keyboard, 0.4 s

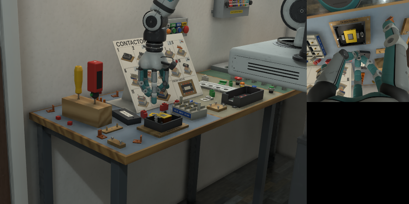R 14 419 1424, 0 100 0, -97 0 25, 7, tips 0 -11 146, 91 -30 144, 8 10 147, -6 8 146, -97 -31 142. Base. Camera 548, 1 30 95, 100 -4 0

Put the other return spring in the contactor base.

> d60 f2 w17 e29 x7
